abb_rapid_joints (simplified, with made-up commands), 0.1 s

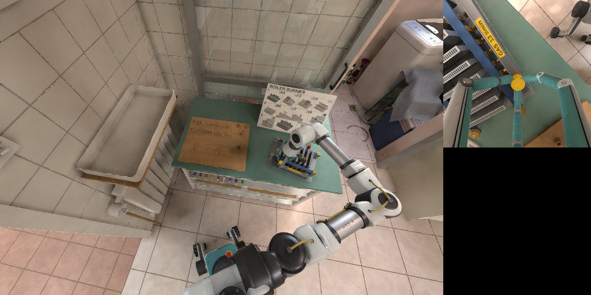R joints 84 93 -77 98 -89 88 115, 430 -522 69, 1 2 -100, 34 94 2, 20, tips 0 -15 198, 14 9 199, -14 10 199. Torso joints 240. Base. Camera 162 -35 987, 47 -18 -86, -36 -93 0
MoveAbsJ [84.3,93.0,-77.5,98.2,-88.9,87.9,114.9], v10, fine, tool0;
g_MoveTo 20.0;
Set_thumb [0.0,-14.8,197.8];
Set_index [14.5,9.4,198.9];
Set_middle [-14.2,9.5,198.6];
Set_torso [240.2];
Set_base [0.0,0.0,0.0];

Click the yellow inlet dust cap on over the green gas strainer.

MoveAbsJ [84.2,92.6,-77.5,98.0,-89.0,87.9,115.2], v20, fine, tool0;
g_MoveTo 5.2;
Set_thumb [0.0,6.5,190.4];
Set_index [-15.5,-7.1,184.9];
Set_middle [16.4,-8.2,183.7];
Set_base [-0.2,0.0,0.0];
